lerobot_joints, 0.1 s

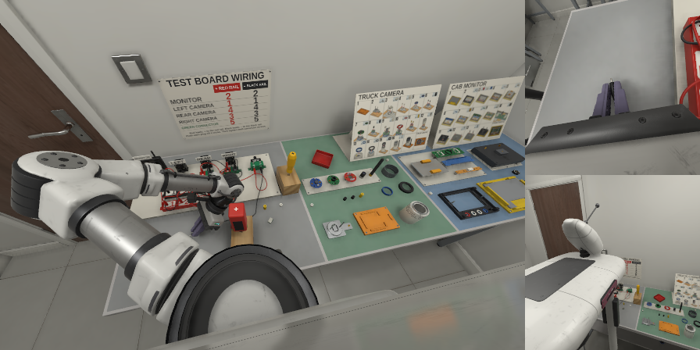R joints -54 104 129 128 -81 -98 3, 518 171 30, -28 68 -68, 95 30 -9, 8. Torso joints 670. Base. Head -11 52. Camera 244 -15 654, 60 -12 -79, -20 -98 0
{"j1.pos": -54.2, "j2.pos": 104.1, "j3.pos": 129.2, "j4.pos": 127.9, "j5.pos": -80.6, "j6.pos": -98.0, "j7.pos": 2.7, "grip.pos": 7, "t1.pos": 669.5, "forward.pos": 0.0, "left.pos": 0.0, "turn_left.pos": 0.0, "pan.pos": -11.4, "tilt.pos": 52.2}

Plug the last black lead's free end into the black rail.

{"j1.pos": -61.0, "j2.pos": 109.8, "j3.pos": 121.5, "j4.pos": 131.4, "j5.pos": -86.2, "j6.pos": -95.5, "j7.pos": 5.6, "grip.pos": 0, "t1.pos": 670.6, "forward.pos": 0.2, "left.pos": 0.0, "turn_left.pos": 0.0, "pan.pos": -11.3, "tilt.pos": 52.2}
